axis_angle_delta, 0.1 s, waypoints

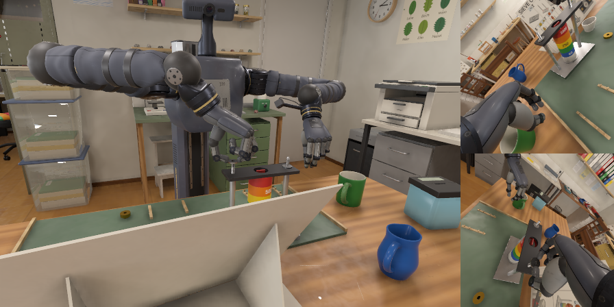R 529 -193 210, -1 1 -100, 47 88 0, 8, tips 17 30 107, 18 62 108, 6 44 68, -10 41 61, -22 41 55. L 473 127 140, 0 0 -100, -86 52 0, 11, tips 15 -34 124, 24 -60 126, 6 -60 126, -10 -40 66, -21 -39 59. Base. Camera 977 -500 411, -79 53 -31, 55 84 2

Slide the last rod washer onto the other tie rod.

right position: 0.0 0.0 -0.2; gripper: 0.6; thumb: 0.0 0.1 -0.1; index: 0.1 -0.3 -0.2; middle: 0.0 0.0 -0.1; ring: 0.0 -0.1 0.0; little: 0.1 0.0 -0.1
left position: 0.0 0.0 0.0; gripper: 1.0; thumb: 0.0 0.0 0.0; middle: 0.0 0.0 0.0; ring: 0.0 0.0 0.0; little: 0.0 0.0 0.0
base: 0.0 0.0 0.0
